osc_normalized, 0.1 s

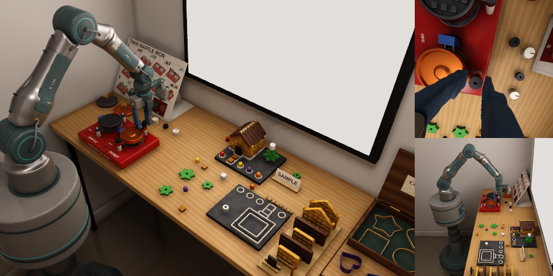R 563 80 104, -1 -1 -100, 100 -1 -1, 33. Base. Camera -185 -1105 1139, 53 56 -63, 73 -68 0

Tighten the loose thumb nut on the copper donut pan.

[-0.008, 0.019, -0.002, 0.006, -0.004, 0.294, 0.26, 0.000, 0.000, 0.000]
